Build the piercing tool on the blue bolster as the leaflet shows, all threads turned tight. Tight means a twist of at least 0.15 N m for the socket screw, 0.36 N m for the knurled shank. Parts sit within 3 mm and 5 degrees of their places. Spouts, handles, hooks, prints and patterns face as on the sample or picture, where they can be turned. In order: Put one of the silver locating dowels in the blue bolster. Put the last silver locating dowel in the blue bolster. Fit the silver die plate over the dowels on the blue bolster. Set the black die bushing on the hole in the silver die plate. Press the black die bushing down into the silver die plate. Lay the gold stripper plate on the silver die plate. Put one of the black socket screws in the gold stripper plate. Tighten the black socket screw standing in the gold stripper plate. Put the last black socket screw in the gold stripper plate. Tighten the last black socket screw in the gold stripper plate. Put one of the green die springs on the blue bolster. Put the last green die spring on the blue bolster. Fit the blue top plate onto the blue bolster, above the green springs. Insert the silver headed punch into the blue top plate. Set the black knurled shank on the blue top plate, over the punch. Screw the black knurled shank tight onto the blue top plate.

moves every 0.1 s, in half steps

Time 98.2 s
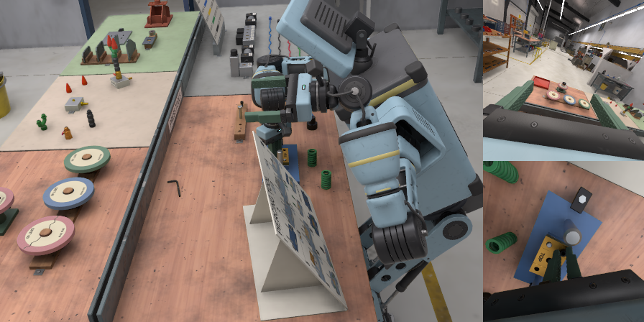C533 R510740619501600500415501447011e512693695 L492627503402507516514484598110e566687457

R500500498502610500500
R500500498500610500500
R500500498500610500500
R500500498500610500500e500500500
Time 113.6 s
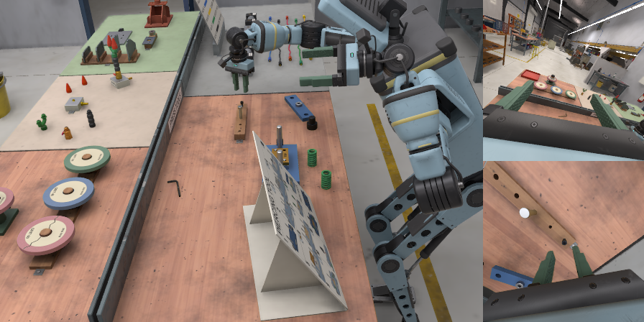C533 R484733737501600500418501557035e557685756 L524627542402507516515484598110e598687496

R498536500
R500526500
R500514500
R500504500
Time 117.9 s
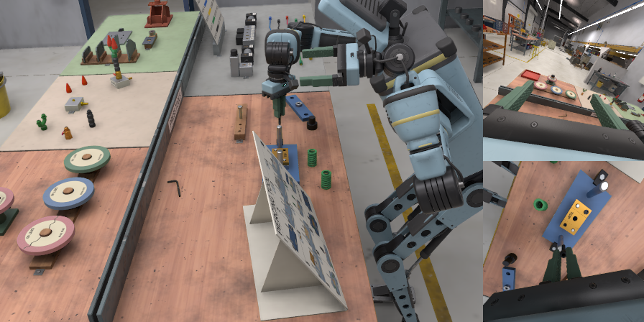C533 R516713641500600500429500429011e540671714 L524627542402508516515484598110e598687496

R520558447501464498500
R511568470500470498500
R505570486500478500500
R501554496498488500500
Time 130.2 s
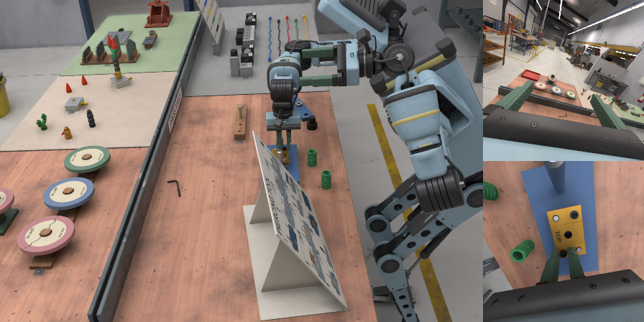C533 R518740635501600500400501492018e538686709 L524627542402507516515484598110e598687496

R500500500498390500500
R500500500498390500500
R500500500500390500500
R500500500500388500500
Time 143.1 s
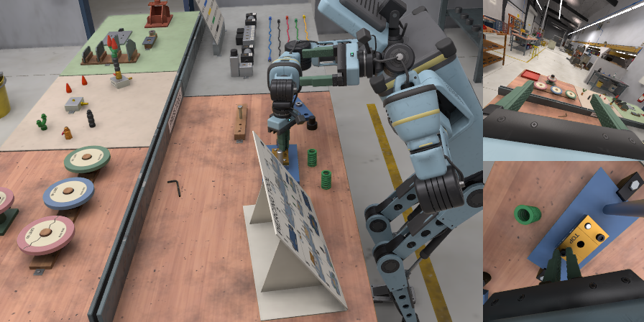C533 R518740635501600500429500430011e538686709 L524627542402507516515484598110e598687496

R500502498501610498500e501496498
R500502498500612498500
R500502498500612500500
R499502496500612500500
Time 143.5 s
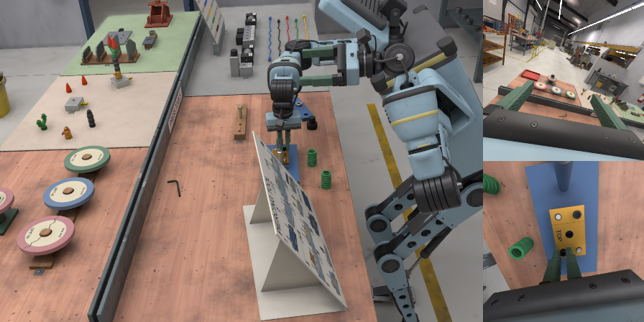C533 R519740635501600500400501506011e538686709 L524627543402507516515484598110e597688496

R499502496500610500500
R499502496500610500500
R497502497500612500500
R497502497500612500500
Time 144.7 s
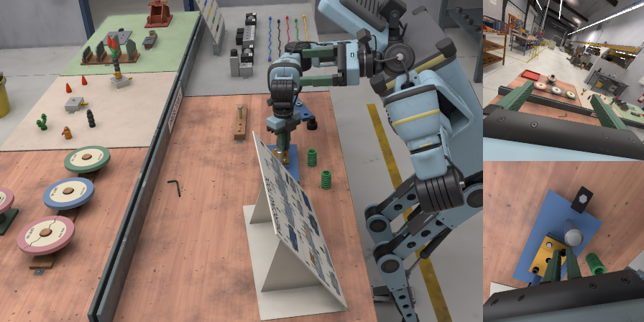C533 R519740635501600500584499554011e538687709 L524627542402507516515484598110e598687496

R498502500500604498500
R498502500500564498500
R498502500500522500500
hold
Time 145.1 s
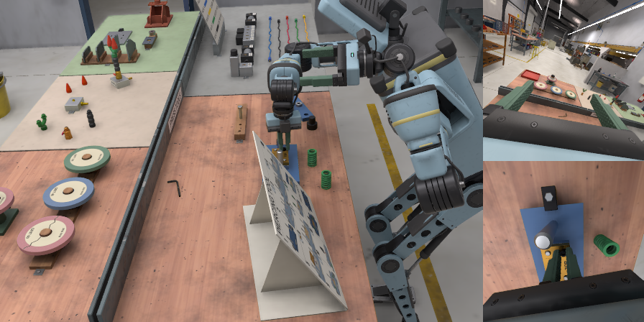C533 R519740635501600500600499508011e538688709 L524627542402507516515484598110e598687496

hold
R498502500500498500510
R498502500500490500507
R500502500500452500500
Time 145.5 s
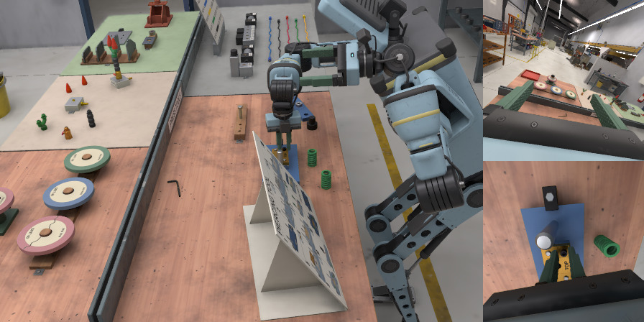C533 R518741635501600500599499511018e538688709 L524627542402507516515484598110e598687496

R500500500500414500500
R500498500500398500500
R500498500500394500500
R500500500498394500500
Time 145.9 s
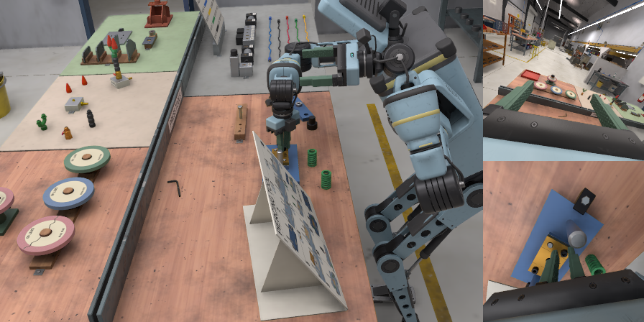C533 R518740635501600500568499573018e538688709 L524627542402507516515484598110e598687496

R500500500498394500500
R500500500498394500500
R502500500500394502500
R500500500500394502500
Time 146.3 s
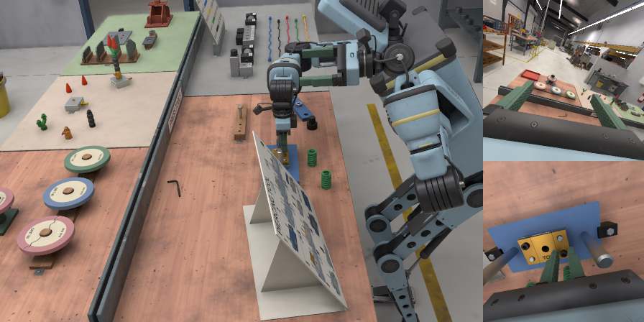C533 R518740635501600500496500600018e538687709 L524627542402507516515484598110e598687496

R500500500498394500500
R500500500498394500500e500492502
R500500500500394500500
R500500500500394500500
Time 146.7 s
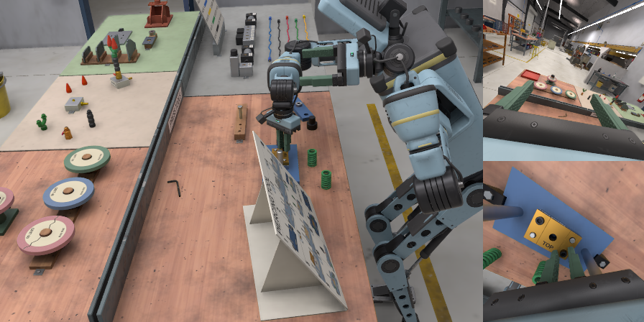C533 R518740635501600500425501566018e538686709 L524627542402507516515484598110e598687496

R500502500500394500500
R500500500498396500500
R500500500498394500500
R500500500500394500500
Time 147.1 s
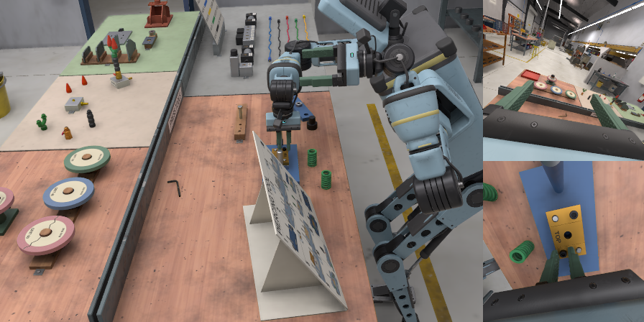C533 R518741635501600500400501493018e538686709 L524627542402507516515484598110e598687496

R500500500500394500500
R500500500498394500500
R500500500498394500500
R500500500500394500500
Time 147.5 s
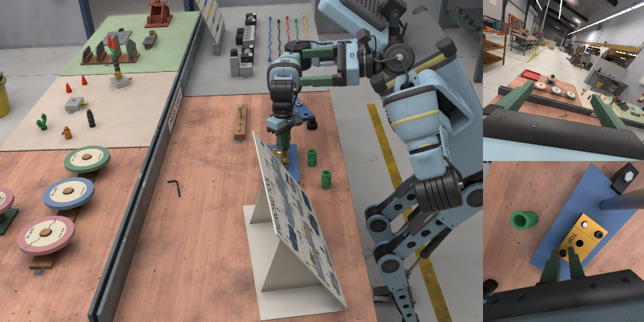C533 R518741635501600500435501424018e538686709 L524627542402507516515484598110e598687496

R500500500500402502482
R500500500500436500500
R500500500500480500500
R500500498500538500500
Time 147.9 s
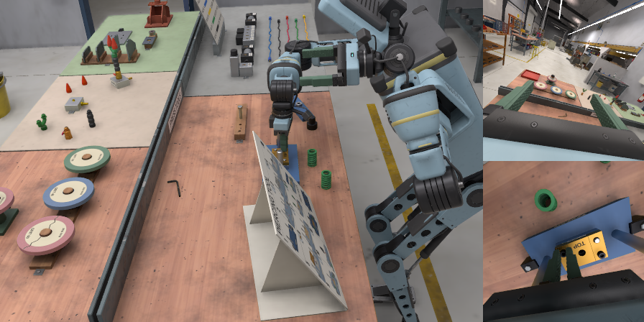C533 R518741635501600500477501403011e538686709 L524627542402507516515484598110e598687496

R500500498500584500500
R500500498500604500500e500496502
R498500499500610500500
R498500499500608500500
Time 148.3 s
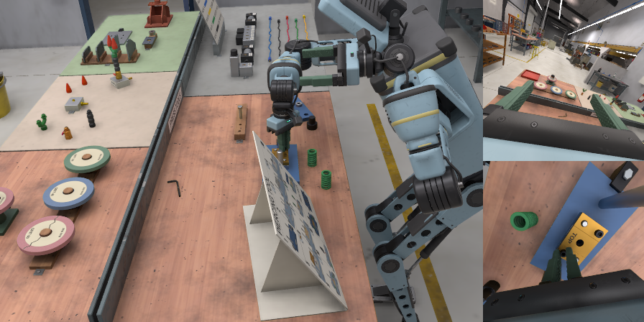C533 R519741635501600500420501440011e538686709 L524627542402507516515484598110e597687496

R498500499500608500500
R500500498502608500500
R500500498502608500500
R500500498500608500500
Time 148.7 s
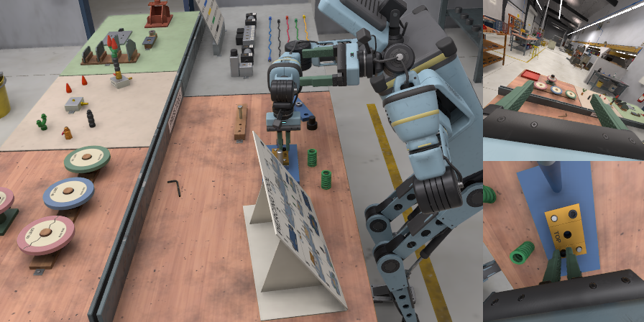C533 R519741635501600501401501516011e538686709 L524627542402507516515484598110e597687496

R498500499500610500500
R498500500500610498500
R500500500500610500500
R500500500500610500500e500494500
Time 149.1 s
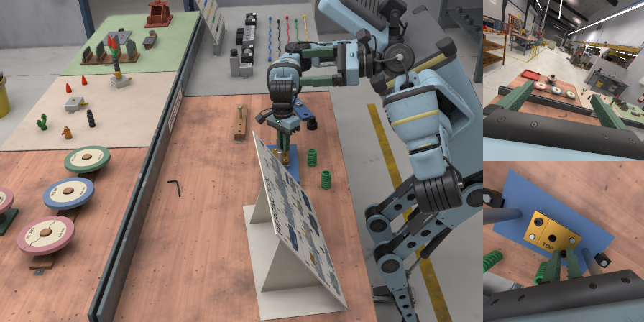C533 R518741635501600500443501582013e538687709 L524627542402507516515484598110e597687496

R500500500502608500500
R500500500501608498500
R502500500500608500500
R502500500500610500500
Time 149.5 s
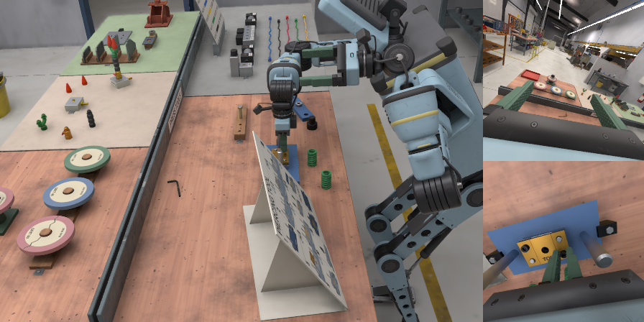C533 R518741635501600500520500598013e538687709 L523627542402507516515484598110e597687496

R501500498500610500500
R500500498500610500500
R500500498500602500500
R500498498500564500500
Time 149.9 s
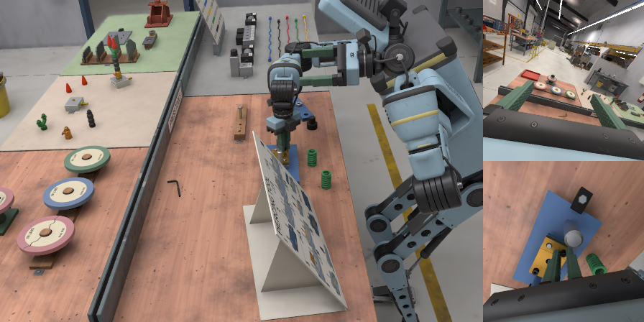C533 R519741635501600500583499555013e538688709 L524627542402507516515484598110e597687496

R500498498500524500500
hold
hold
R498498499500502500510
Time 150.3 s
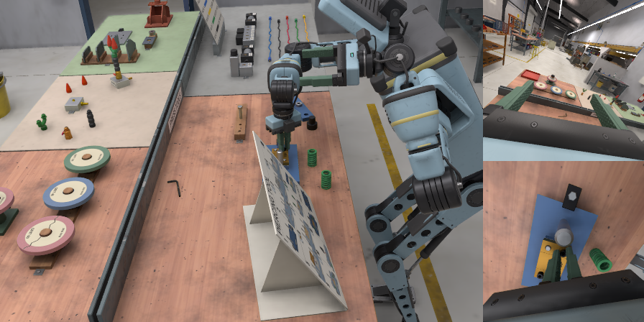C533 R519741635501600500588499547012e538688709 L524627542402507516515484598110e597687496

R498498499500502500507
hold
hold
hold
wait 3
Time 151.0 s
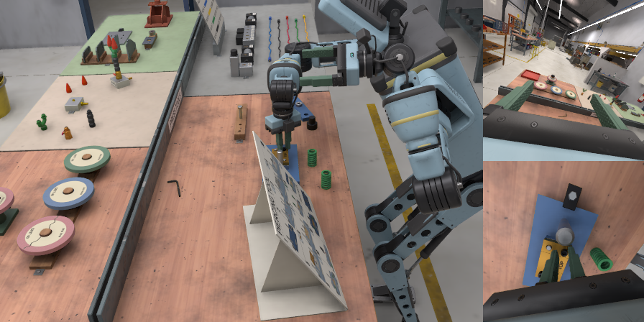C533 R518740635501600500589499546019e538688708 L524627542402507516515484598110e597687496

R500500502498454500500
R500500500498406500500
R500500500500390500500
R500496500500396500500
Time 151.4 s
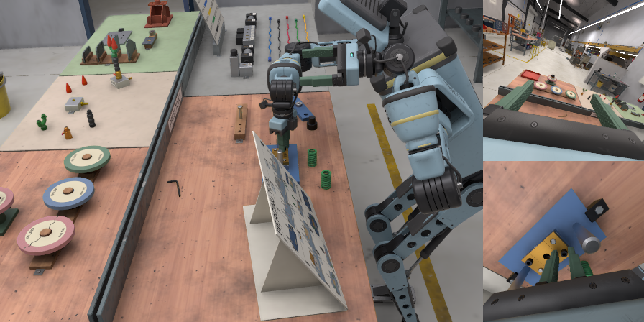C533 R518740635501600500543499590019e538687709 L524627542402507516515484598110e597687496

R500484500500436500500
R500470500500476500500
R500464500500488502500
R500462500499484504500
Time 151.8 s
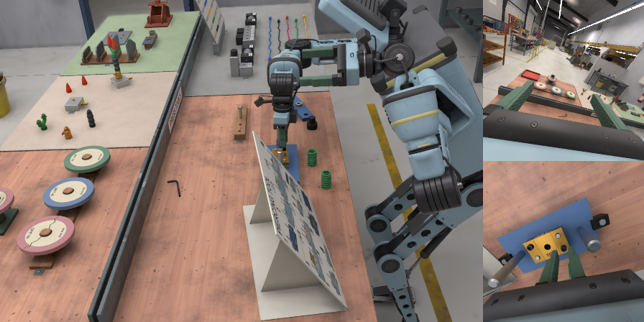C533 R518734635500600500521500598019e538684709 L524627542402507516515484598110e597687496

R498454499500474508500
R498446499501468510500
R501448496501466510500
R504454493501466510540
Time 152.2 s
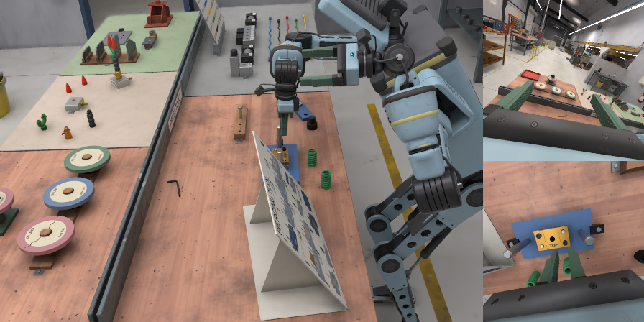C533 R518723634493600499497500600019e538678709 L524627542402507516515484598110e597687496

R511466485497466511540
R516480475495468512539
R523492467491470515500
R527500462489470515500
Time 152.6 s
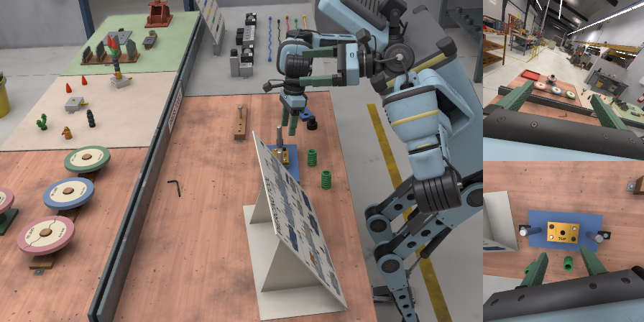C533 R522719628484598492473504596062e538675708 L524627542402507516515484598110e597687496

R529504461488470516500
R531506459488470516500
R532506457491468513500e499500488
R536508456494466510500
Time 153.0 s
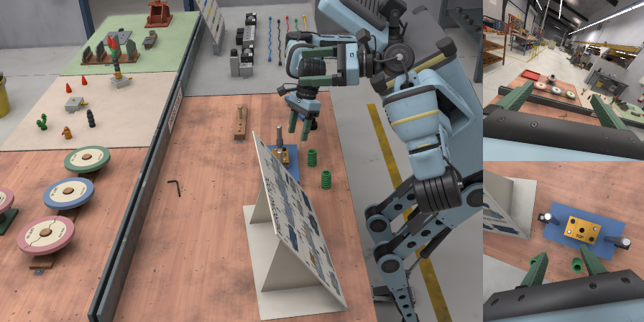C533 R529720619477595480450506586062e538676707 L523627542402508516515484598110e597687496

R540506455500466508500
R542508454503466505500
R541508452505464503500
R542510454505464503500
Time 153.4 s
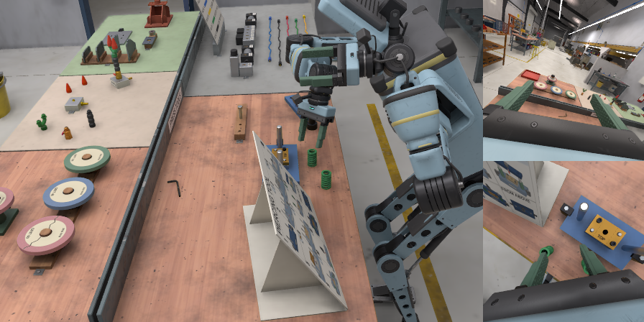C533 R538722609479595476429502570062e538677699 L524627542402507516515484598110e598687496

R540508455503464503500
R538510457499464504500
R536516462495466505500
R529522468491466504500
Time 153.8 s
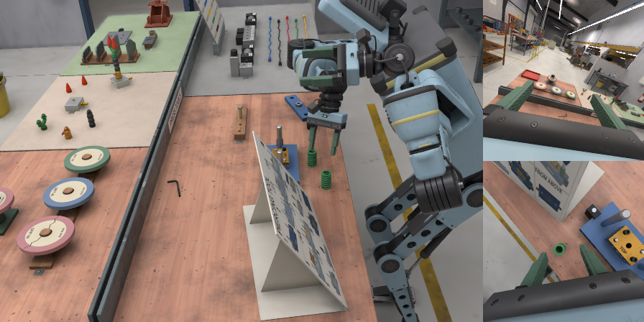C533 R546725600483594470413500549062e539678692 L524627542402507516515484598110e598687496

R521528476490468502500
R511532487493472504500
R504534493495482503500
R501532496496490501500
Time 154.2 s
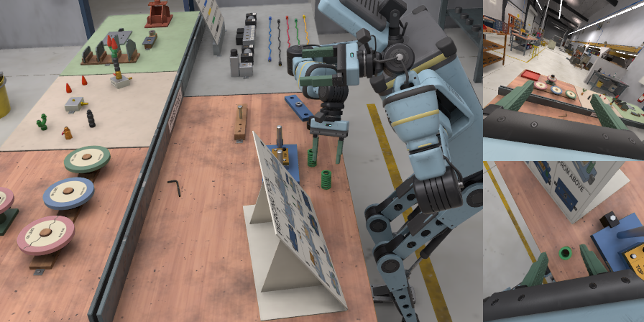C533 R548732597487592462405500533062e538684692 L524627542402507516515484598110e598687496

R502530500
R500524500500498500500
R500514500
hold
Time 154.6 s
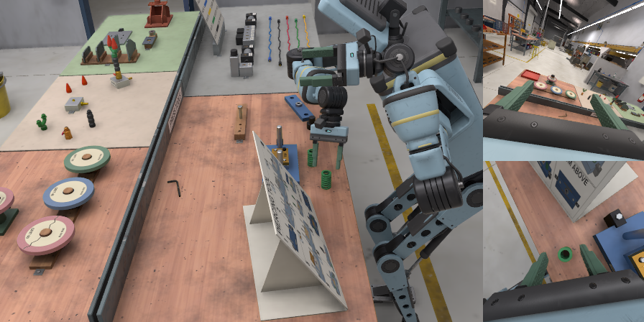C533 R548736597488592462405500531062e538687693 L524627542402507516515484598110e598687496

hold
hold
R500516502500500500480
R500532502
R500542502
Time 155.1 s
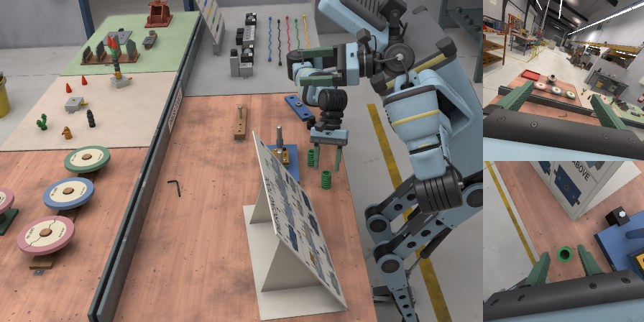C533 R549740597488592462405500531046e539689693 L524627542402507516515484598110e598687496

R500544500
R500536500
R500526500
hold
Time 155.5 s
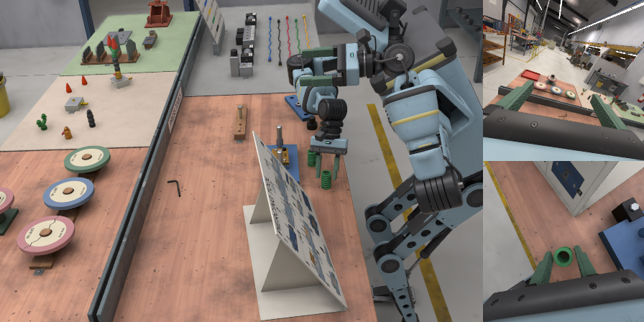C533 R549747597488592462405500531042e539694693 L524627542402507516515484598110e598687496

R500504500
hold
R500500500500500500477
hold
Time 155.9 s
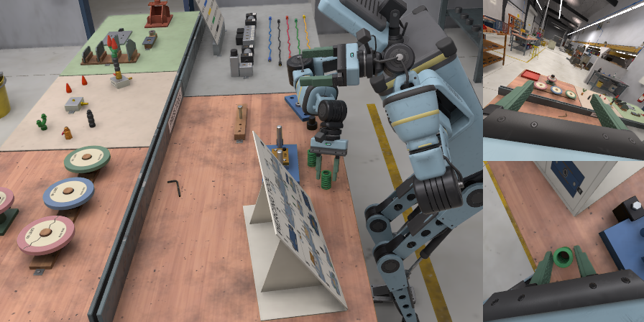C533 R549748597488592462405500531034e539694693 L524627542402507516515484598110e598687496

hold
hold
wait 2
R500480500
R499460502500502500500
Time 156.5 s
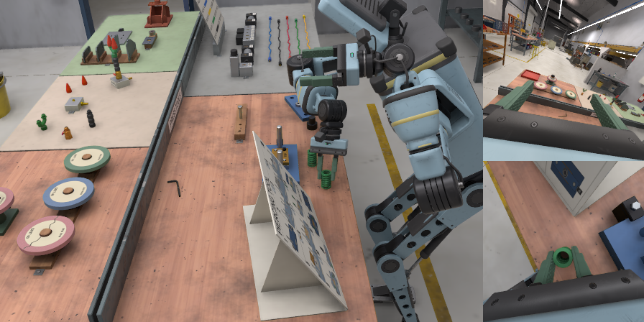C533 R549747597488592462405500531031e539694693 L523627542402507516515484598110e598687496

R488442518500506500500e495462514
R476434535502508501500e493452531
R463436555507510504500
R453444568512514505500
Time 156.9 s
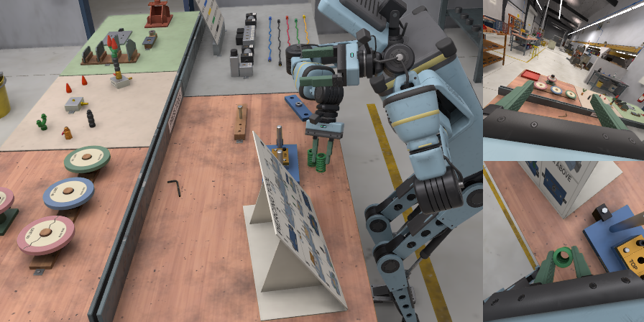C533 R544733604484592465407498536031e538684699 L524627542402507516515484598110e598687496

R447446576514516507500
R447446576516514506500
R449446575512512505500
R449446573505512503500
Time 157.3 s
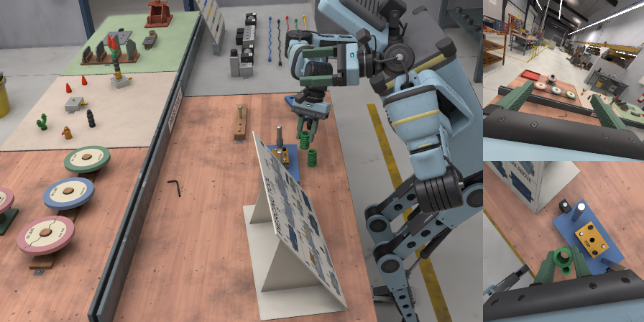C533 R532722621477594476412490546031e538675710 L524627542402507516515484598110e598687496

R449446573498508499500
R452446570491506496500
R453446566484504496500
R456452561484502494500
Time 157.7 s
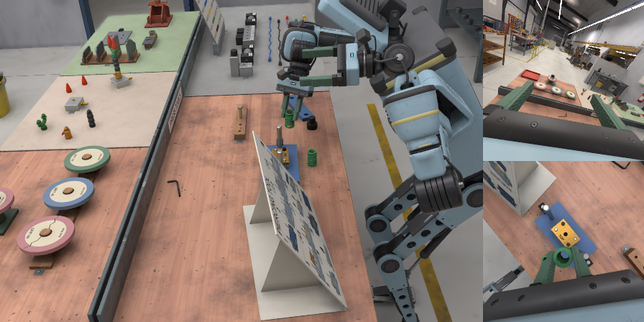C533 R522710636478593471414495551031e542673727 L524627542402507516515484598110e598687496

R462468553488504495500e518504555
R469490541493506498500e514504540
R482520525496506499500e508516525
R491544513498504500500e504526515
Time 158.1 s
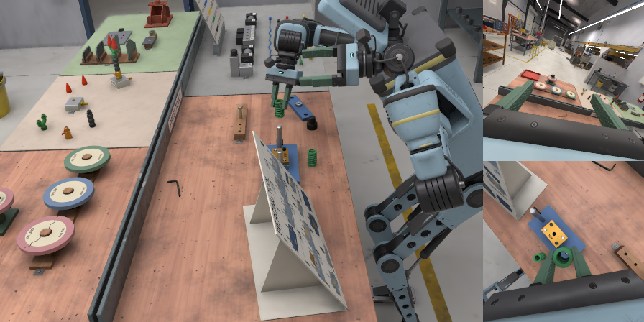C533 R515708646479592466416501554031e545675736 L524627542402507516515484598110e598687496

R497544503e502520508
R499532502
R500514500
hold
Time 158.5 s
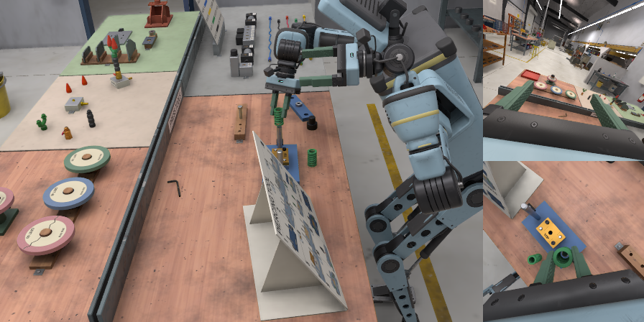C533 R514715646479592466416501554031e545679738 L523627542402508516515484598110e598687496

hold
hold
R500508500
R500518500
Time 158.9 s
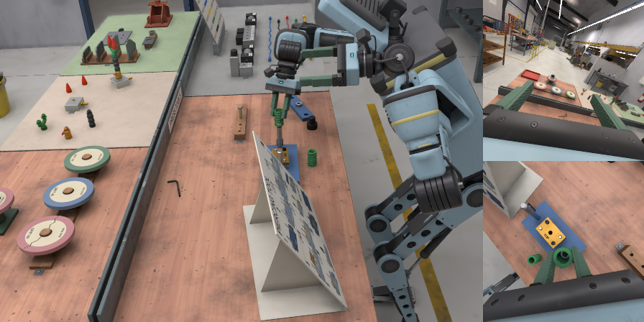C533 R515716646479592466416500554031e545679738 L524627542402507516515484598110e598687496

R500532500
R500542500
R500550500
R500554500
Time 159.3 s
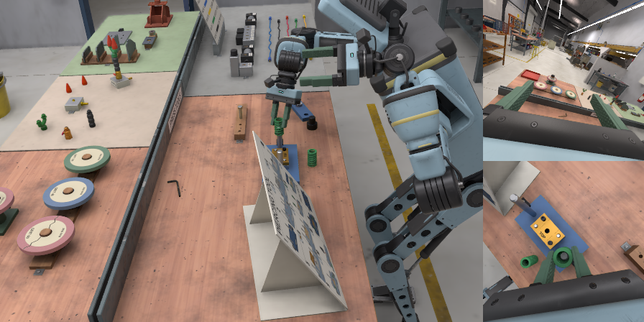C533 R515726646479592466416500554031e545684738 L524627542402507516515484598110e598687496

R502556500
R502556501
R500550500
R500542500
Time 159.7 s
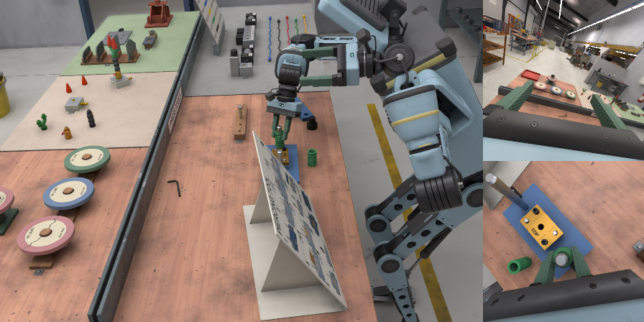C533 R515737646479592466416500554031e546691739 L524627542402507516515484598110e598687496

R500528500
R500516500
R500508500
hold
hold
